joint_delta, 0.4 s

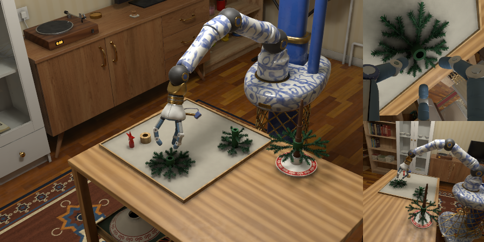R joints 19 53 10 65 3 39 -23, 733 -114 101, 43 5 -90, 90 9 43, 56, tips 0 -36 146, 31 18 146, -31 18 146. Torso joints 462. Base. Camera 1951 726 1123, -71 -46 -53, -51 86 -5

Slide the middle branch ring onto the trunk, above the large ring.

R501514504515499471492492t500504500i496498500m503498500 B500500500
